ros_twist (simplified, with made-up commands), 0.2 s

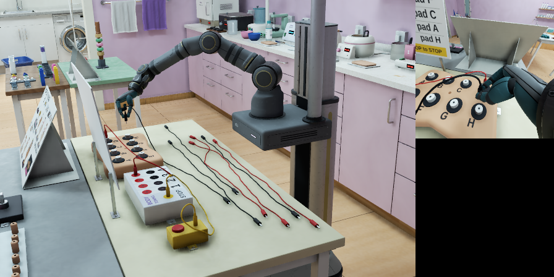R 601 -192 908, 10 62 -77, 99 -16 0, 1, tips 12 30 105, 13 49 106, 6 38 52. Base. Camera 937 1651 1456, -33 -88 -34, -93 36 -4

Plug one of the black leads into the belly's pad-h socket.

twist: {linear: {x: 0.002, y: 0.001, z: -0.076}, angular: {x: 0.00, y: 0.00, z: 0.00}}
gripper: {position: 0.000}
thumb: {thumb_x: 0.000, thumb_y: -0.010, thumb_z: 0.005}
index: {index_x: -0.002, index_y: 0.013, index_z: 0.005}
middle: {middle_x: 0.000, middle_y: -0.003, middle_z: 0.006}
cmd_vel: {linear: {x: 0.000, y: 0.000}, angular: {z: 0.00}}
